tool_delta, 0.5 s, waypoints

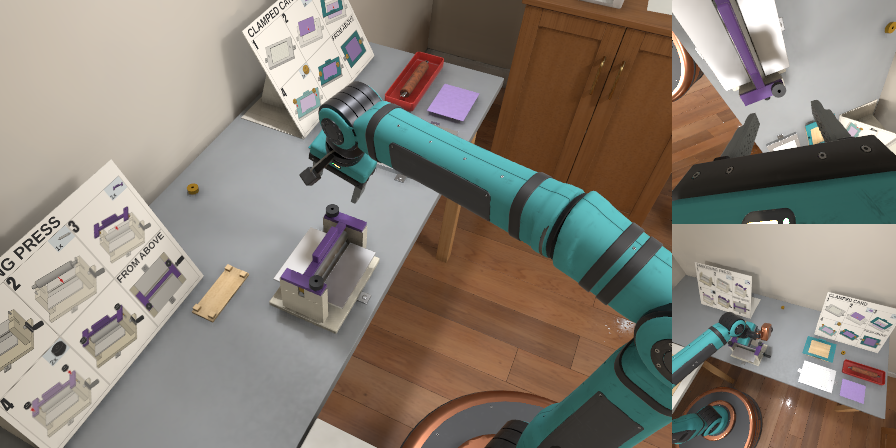R -4 794 807, -11 95 29, -85 -24 48, 73. Camera 1795, -1 75 67, 100 1 0

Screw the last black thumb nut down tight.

R496500450465484437517
